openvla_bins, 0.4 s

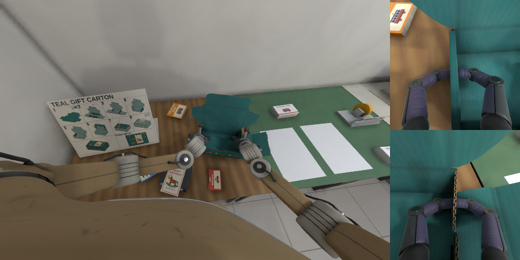R 255 43 753, 13 -22 97, 99 14 -10, 0, tips 0 -8 128, 0 6 130. L 29 31 756, 12 -16 98, 98 14 -10, 6, tips 0 12 129, 0 -11 128. Base. Head 14 55. Camera 658, 0 -57 -82

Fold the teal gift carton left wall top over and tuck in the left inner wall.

128 128 128 128 128 128 0 128 128 128 128 128 128 129 128 128 128 128 129 23 128 129 128 128 126 128 128 128 128 128 128
